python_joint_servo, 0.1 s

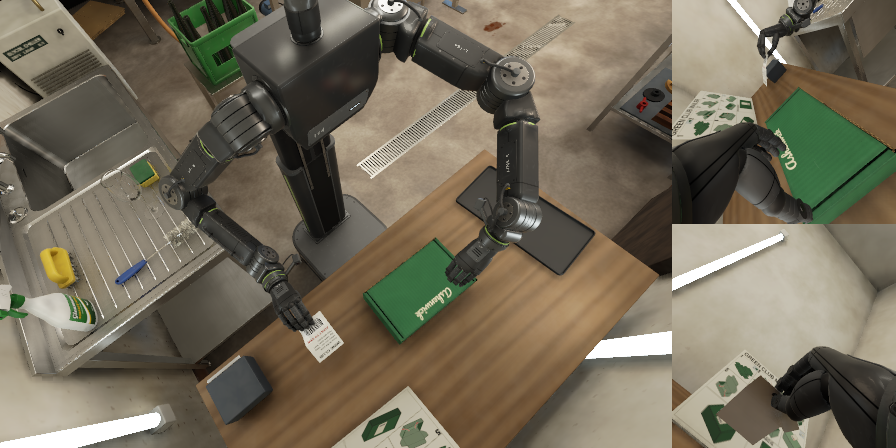R joints -42 37 9 119 71 26 -36, 411 -369 181, 87 -7 -48, 48 -3 88, 0, tips 13 33 104, 18 42 105, 3 43 105, -10 38 102, -23 40 92. L joints 79 21 -98 68 -66 51 119, 559 10 149, 6 3 -100, 8 100 3, 68, tips 12 1 104, 18 -79 105, 3 -80 105, -10 -80 102, -23 -79 90. Torso joints 859. Base. Camera 584 -332 945, -38 21 -90, 65 75 -10
right.servo_j([-0.726, 0.653, 0.165, 2.077, 1.239, 0.454, -0.626])
right.gripper.move(0.000)
right.move_thumb(0.013, 0.033, 0.104)
right.move_index(0.018, 0.042, 0.105)
right.move_middle(0.003, 0.043, 0.105)
right.move_ring(-0.010, 0.038, 0.102)
right.move_little(-0.023, 0.040, 0.092)
left.servo_j([1.376, 0.364, -1.708, 1.188, -1.153, 0.896, 2.079])
left.gripper.move(0.068)
left.move_thumb(0.012, 0.001, 0.104)
left.move_index(0.018, -0.079, 0.105)
left.move_middle(0.003, -0.080, 0.105)
left.move_ring(-0.010, -0.080, 0.102)
left.move_little(-0.023, -0.079, 0.090)
torso.move(0.859)
base.move(0.000, 0.000, 0.000)

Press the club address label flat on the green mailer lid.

right.servo_j([-0.554, 0.375, 0.055, 2.139, 1.303, 0.269, -0.974])
right.move_thumb(0.014, 0.042, 0.101)
right.move_index(0.017, 0.037, 0.103)
right.move_middle(0.004, 0.041, 0.104)
right.move_little(-0.023, 0.041, 0.092)
left.servo_j([1.370, 0.357, -1.710, 1.182, -1.157, 0.888, 2.079])
left.move_thumb(0.012, 0.002, 0.104)
left.move_ring(-0.010, -0.079, 0.102)
left.move_little(-0.023, -0.081, 0.090)
